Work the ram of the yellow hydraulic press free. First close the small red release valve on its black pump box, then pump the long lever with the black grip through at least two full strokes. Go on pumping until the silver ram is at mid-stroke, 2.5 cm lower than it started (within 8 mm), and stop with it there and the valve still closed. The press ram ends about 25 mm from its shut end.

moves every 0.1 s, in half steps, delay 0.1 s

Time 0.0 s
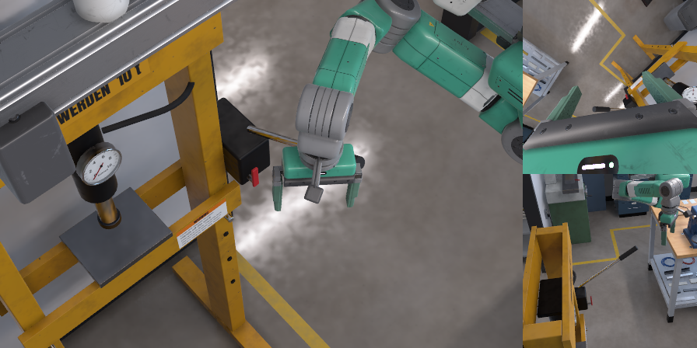C557 R509815440494600493400494492110e542788519

hold
B500495500
B500482500
B501466500
B501455500
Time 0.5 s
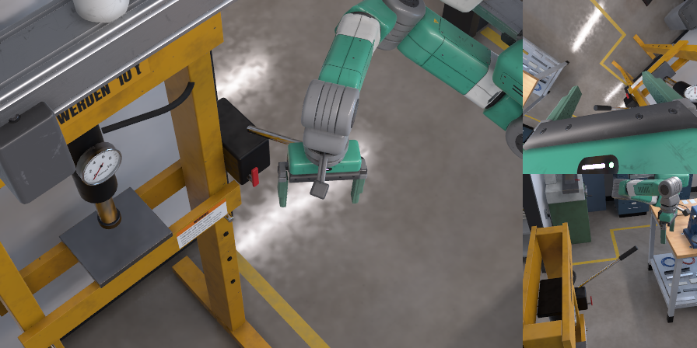C557 R513815443494600493400494492110e544788521

B500453500
B501459500
B501472500
hold
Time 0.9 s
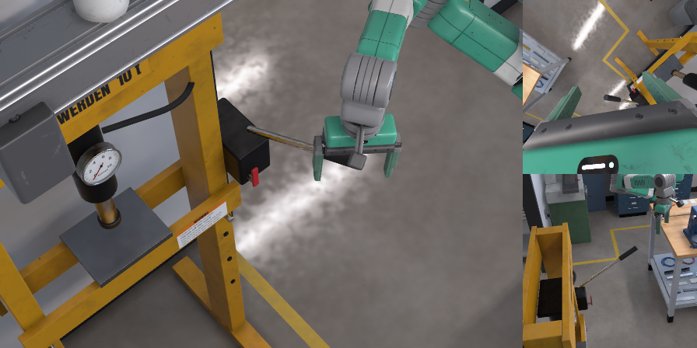C557 R527815455494600493400494492110e559788533

hold
hold
hold
hold
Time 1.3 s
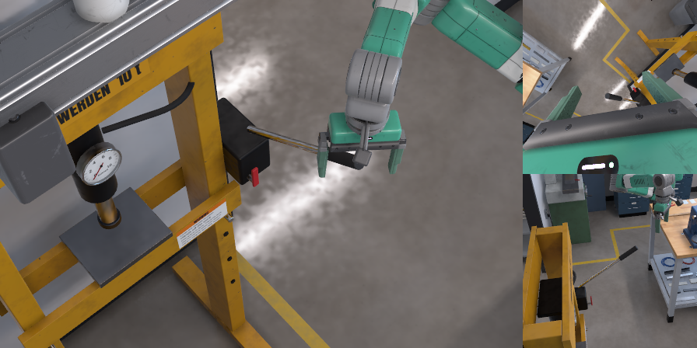C557 R528815456494600493400494492110e561788535

hold
R511492515497494503500
R522482531492490507495
R530476549488486510500
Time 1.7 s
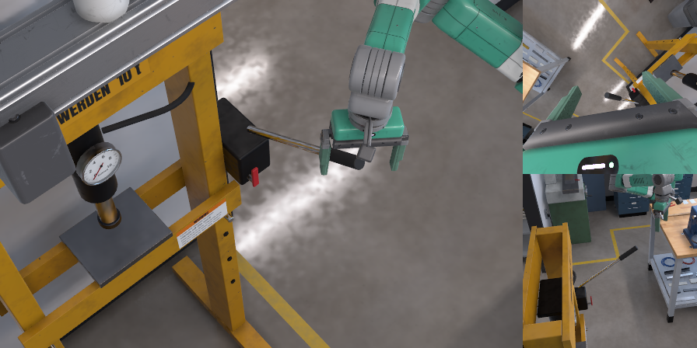C557 R529814458493599491401492490110e562788537

R536474561485482511494
R543478575483478515500
R547482584480476518500
R546496590477476520500e571570605
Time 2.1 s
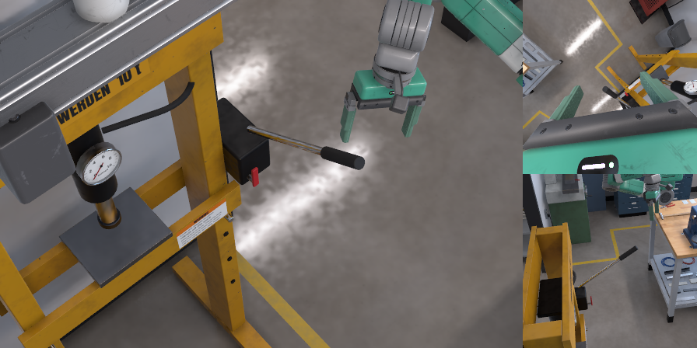C557 R538809472484596477405479478103e570793554

R543510593477478520495e586580604
R538528590477482520500e587604592
R533542587477484520500e582628575
R525558583478488518500
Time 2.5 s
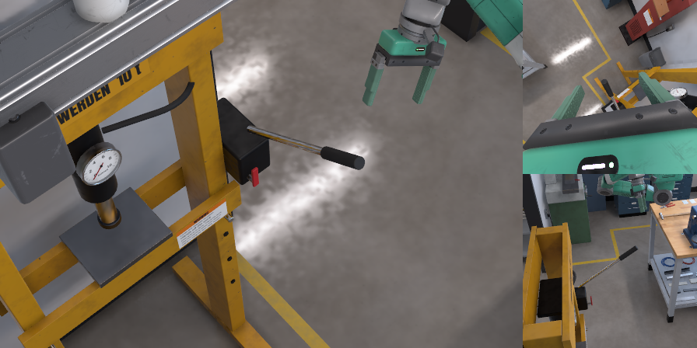C557 R546812492474587458414459469098e587811576

R517570575478492516495
R510580568481496514500
R505586562483498513500
R500592557483500513500
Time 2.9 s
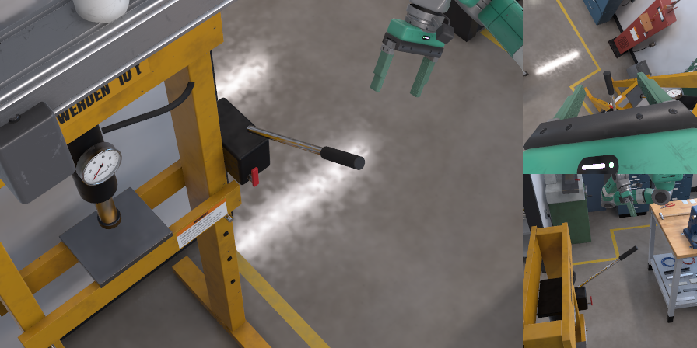C557 R549828508466575443422444472093e605844585

R497594551483502511496
R494596546486504509500
R493598543486506509497
R489600541486508507500
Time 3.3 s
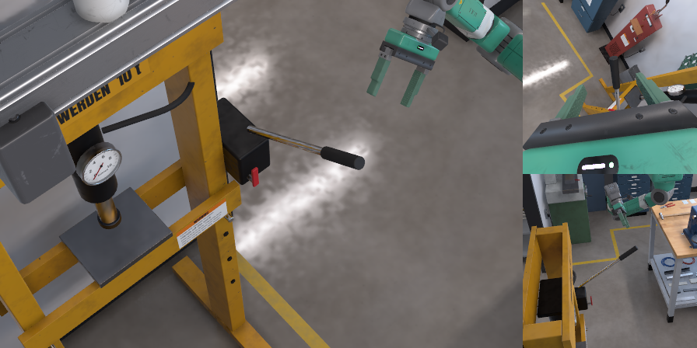C557 R548849519459564435427435482086e621876576

R488602538488508508500
R484602535489510506500
R483600533489510506495
R481604531489510506500
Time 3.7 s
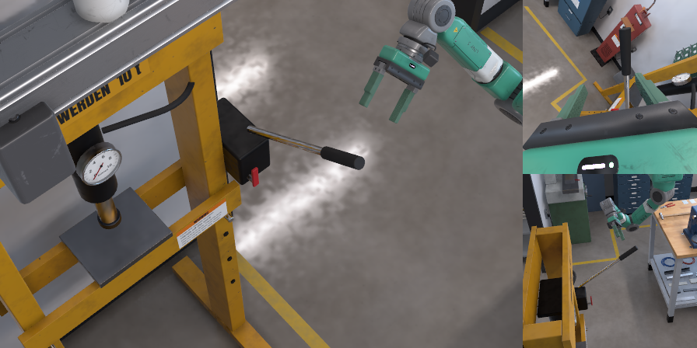C557 R545871526452554431430429494081e632898556

R480606528490512506500
R476604526491512504500
R473604523489514504496
R470604518489516506500
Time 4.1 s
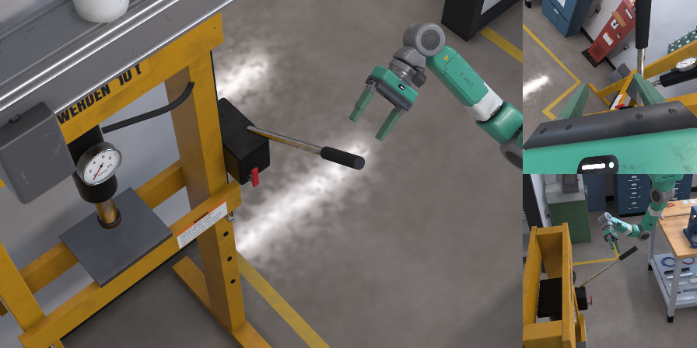C557 R541893532444545431434425506077e635911534

R467602511491518504497
R462602506491520504500
R455602499491524504500
R447598489493526503500
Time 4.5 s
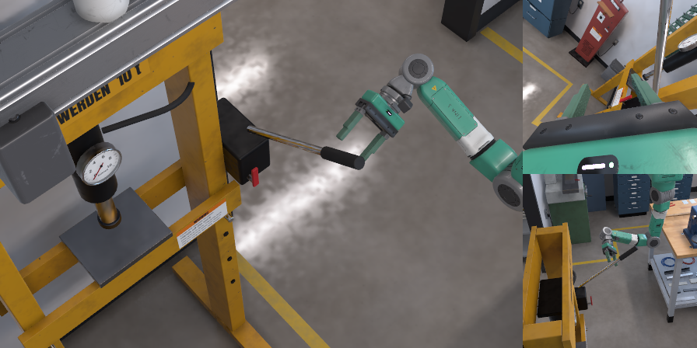C557 R533916534432535435439424522074e629916512

R443590482493528503496
R437582470496532501500
R431572459496536499497
R427560448498538498500e464472392
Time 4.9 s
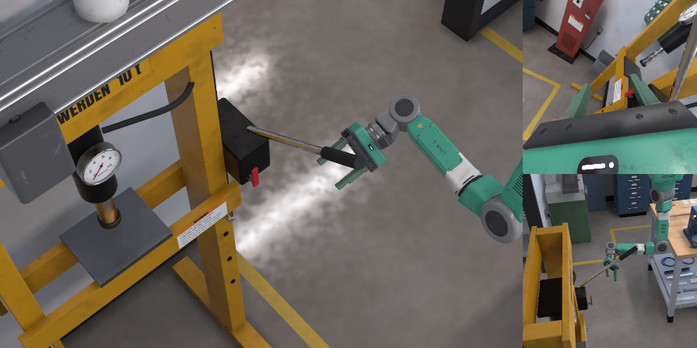C557 R520935529419530450448424538067e619915491

R427548439499538496500e467464389
R427534429501538496500e473454388
R432522428503538495495e478448395
R435510429503536495500e482444404
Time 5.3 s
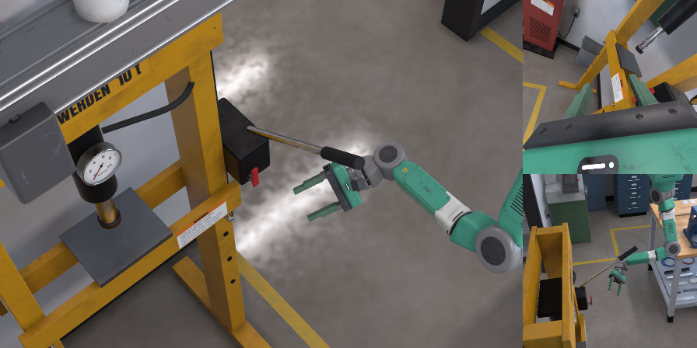C557 R504944514409531473459425552062e612908468

R442502434503532495500e483444419
R453498443503526495500e484448433
R465496454501520496500e486458450
R481496475500512498500e494476472
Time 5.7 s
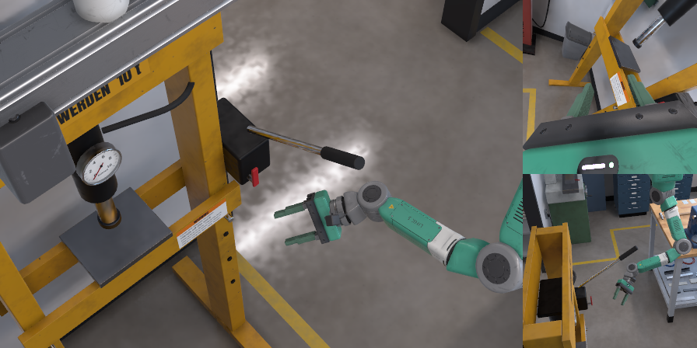C557 R492945500407535493467425558062e608896450

R495498493500506498497
R502500502500502498497
hold
R500500502
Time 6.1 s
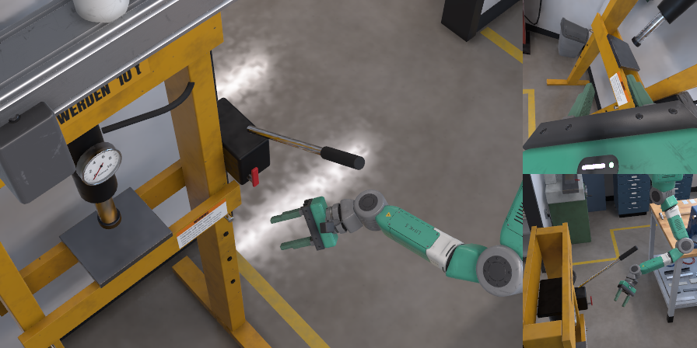C557 R491945498407536497469426559059e607893447

hold
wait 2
R497498503500502502500
R496494509499506506500e514514511
R493488515498508508500e527526518
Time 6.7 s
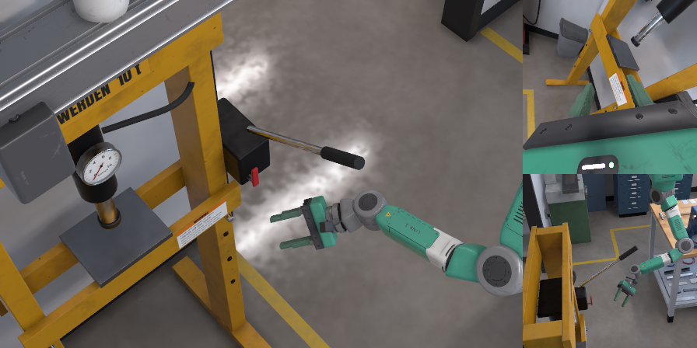C557 R490944499406535498470426560059e606893447

R492484519497512512500e531532525
R488480520492516517500e536536532
R488476520490518518500e540540541
R487472522485520521500e546544555
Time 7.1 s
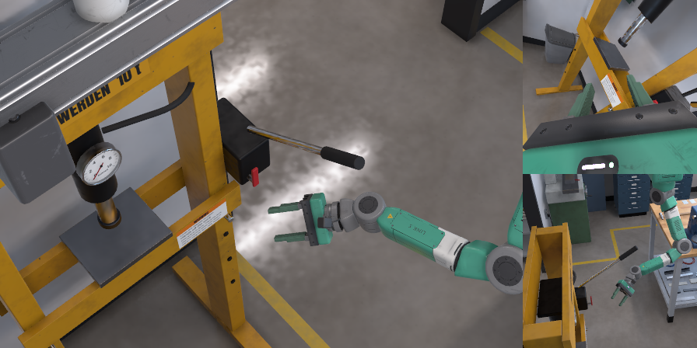C557 R488941503404526506484426565059e613899452

R488470520481520522500e545546567
R490472518477520524500e544546579
R491474514470520524500e540544590
R494482511464520523500
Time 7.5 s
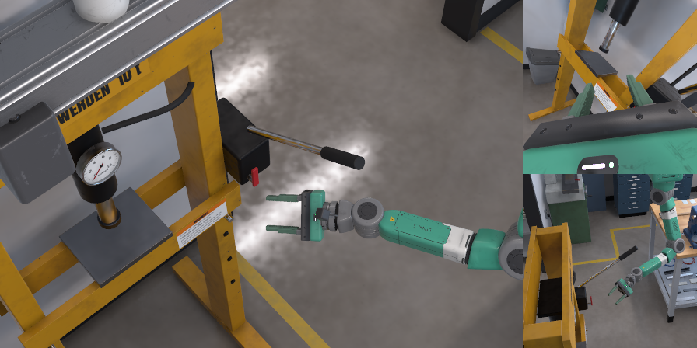C557 R485935507402512518506437577059e622909466

R496492509461520520500e522534609
R498504510460518516500e511528621
R497514512459518512500e494516622
R497524512458520507500e480506614
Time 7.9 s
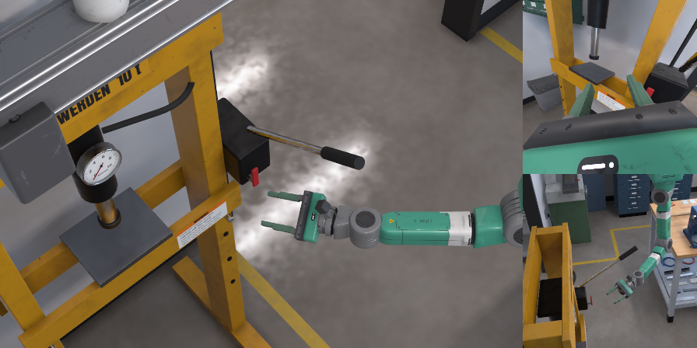C557 R485934509405506529525464590059e626916489

R503532515460522504500e466496609
R506536520465524499500e455486605
R507538524470526496500e445478595
R506532528477528495500e435472584
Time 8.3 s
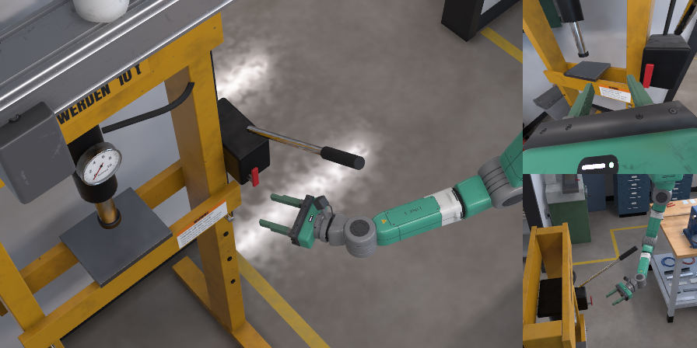C557 R485941512410514542541491591059e620915512

R509524533483530494500e432466571
R511516535487530495500e430462559
R511508535493528496500e433460547
R511498533497528497500e437460538
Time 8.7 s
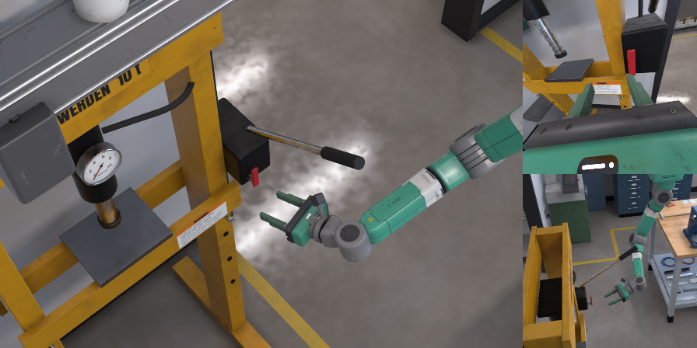C557 R487946519422522558559500581059e605908528

R510490531500526500500e443462527
R509486526502522500500e451466518
R508484522502518500500e461470512
R507486516502514500500e470478508
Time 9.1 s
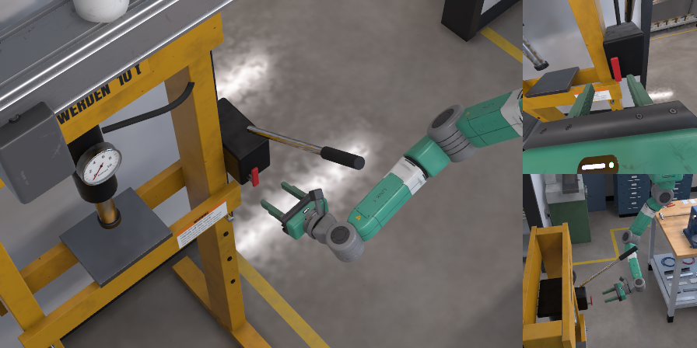C557 R489943526432522570572500569059e592900535

R504490509502508500500e481486504
R501496504500504500500e492494500
Re496498499
hold
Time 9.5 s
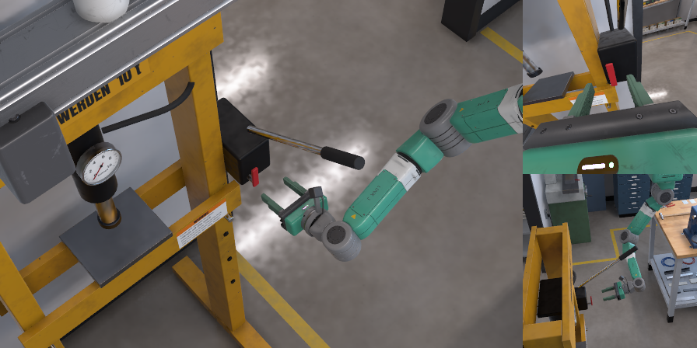C557 R490942528436521574576500565059e588897536

hold
R489504514500500500491
R475510531
R461514549
R456518552
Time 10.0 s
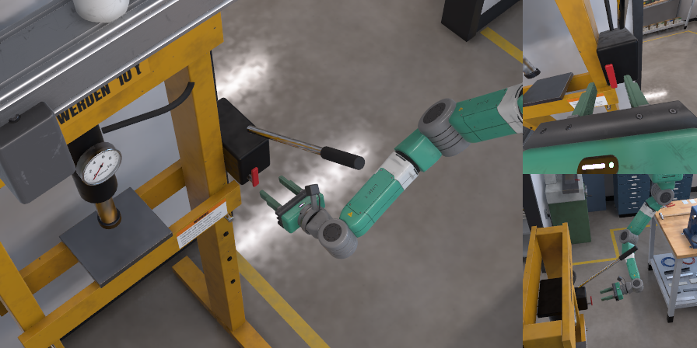C557 R487943531437521574576500565050e587896536

R459516548
R466512542
R475508531
R483506521
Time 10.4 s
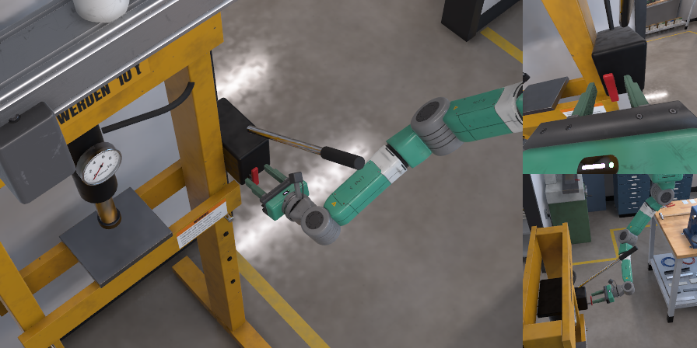C557 R478946541437521574576500565050e582893535

R492502510
hold
hold
R500500500500500500460
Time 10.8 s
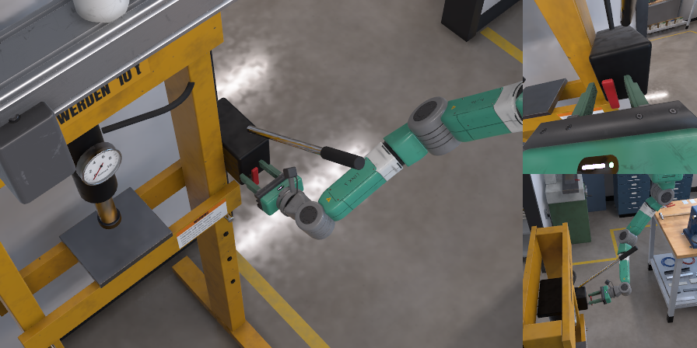C557 R476947544436521574576500565050e581892534

R500500500500500500460
R500500500500500500460
R500500500500500500473
hold
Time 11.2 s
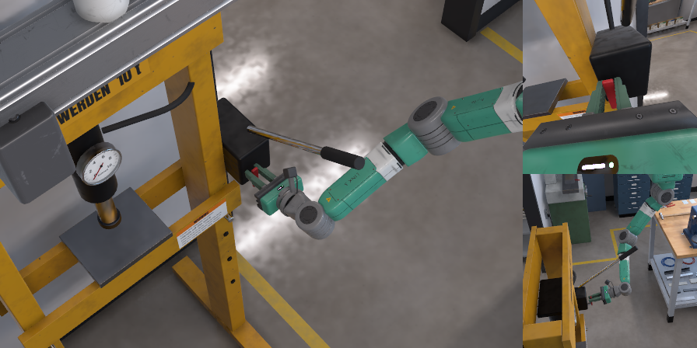C557 R476947544436521574576500565017e581892534

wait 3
R503502503494500507500
R505502503488500516500
R509502506480500524500
R510504508475500529500
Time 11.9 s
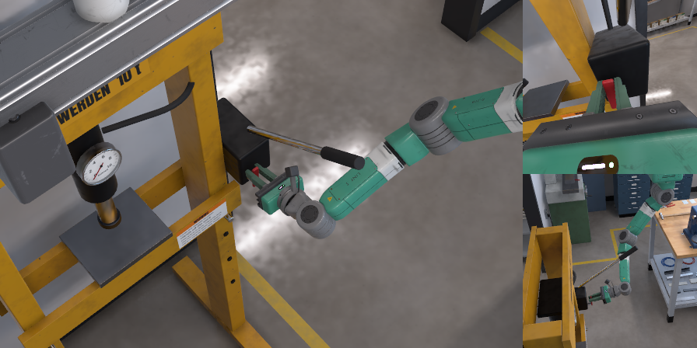C557 R476947545436521574576506565018e582893535

R510504508475498531500
R510506508475498531500
R510506508473498531500
R510508508473498531500
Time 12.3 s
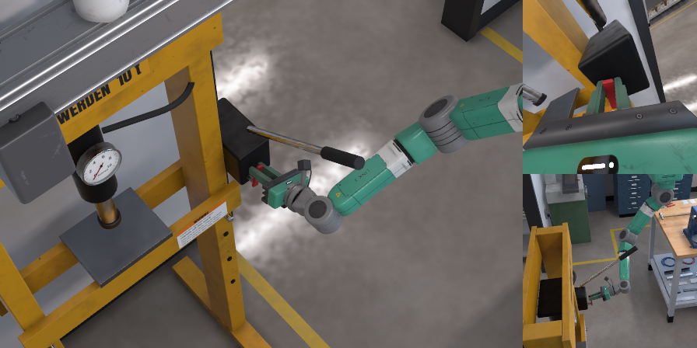C557 R478947546431519570572534561018e588896538

R509508508473500531500
R509508506475500531500e519508506
R509510506473500531500
R507510506475498531500
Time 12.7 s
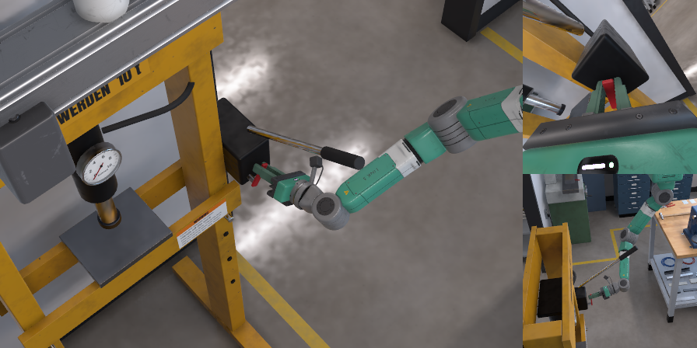C557 R480948548427517566561560552018e593898540

R507512506475498531500
R505512505475500531500
R505512503473500531500
R503512503473500531500
